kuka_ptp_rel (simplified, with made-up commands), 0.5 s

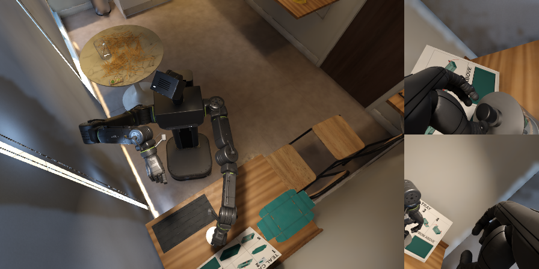R joints 137 41 -89 105 84 -70 55, 501 -82 1363, 41 13 -90, 86 27 43, 15, tips 14 20 90, 14 59 92, 5 37 62, -8 34 55, -18 33 50. L joints 88 6 -56 25 65 -65 -12, 748 107 1055, 0 0 -100, -89 45 0, 30, tips 13 -18 104, 20 -61 105, 5 -60 105, -8 -34 55, -18 -33 49. Torso joints 727. Base. Camera 714 48 2205, -42 5 -91, 13 99 0

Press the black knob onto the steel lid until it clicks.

R: GRIP(15.1)
L: GRIP(14.9)
L: SET_thumb({thumb_x 0.1, thumb_y -4.9, thumb_z 0.0})
L: SET_index({index_x 0.0, index_y 5.2, index_z 0.0})
L: SET_middle({middle_x 0.0, middle_y 5.5, middle_z 0.0})
